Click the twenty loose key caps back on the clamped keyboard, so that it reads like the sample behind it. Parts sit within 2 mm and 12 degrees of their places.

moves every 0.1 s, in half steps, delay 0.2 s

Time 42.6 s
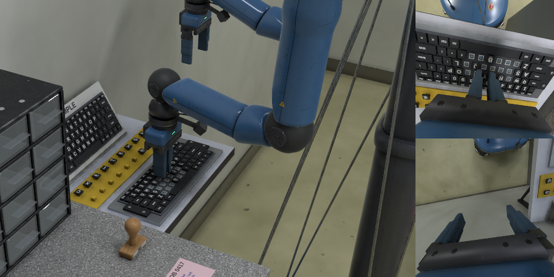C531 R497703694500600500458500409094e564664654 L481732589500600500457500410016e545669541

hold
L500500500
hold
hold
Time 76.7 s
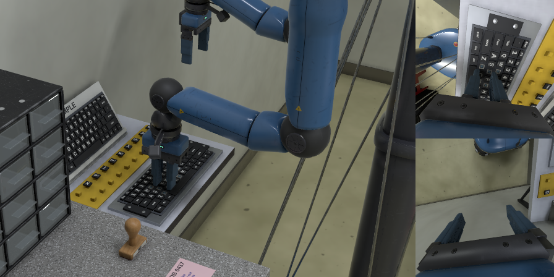C531 R497703694500600500458500409094e564664654 L482732577499600500408500540025e552669537

hold
hold
hold
L500496500
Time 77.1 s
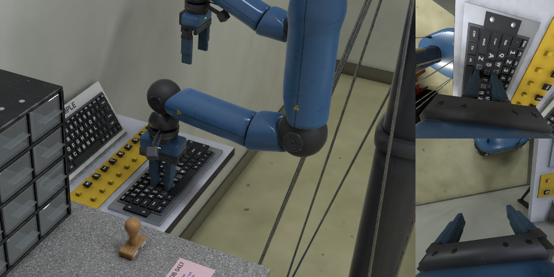C531 R497703694500600500458500409094e564664654 L481733577499600500408500540025e551669538

L496488500500496500500
L476482500502472500500
L452480499502446500500
L432484500500428500500
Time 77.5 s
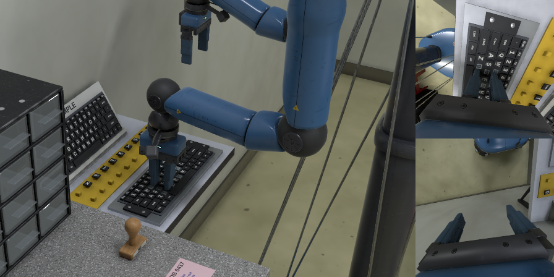C531 R497703694500600500458500409094e564664654 L481732577500600500408500539025e551669538

L416490501500418500500
L410494500500414500500
L412496498500414500500
L414500498500414500500
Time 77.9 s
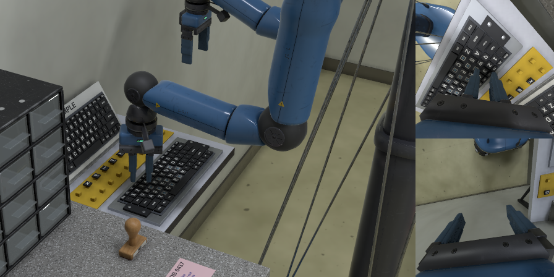C531 R497703694500600500458500409094e564664654 L467729577500600500401500487025e540669544

L416504499500416500500
L428504501500422500500
L444504500500434500500
L466504498500458502500
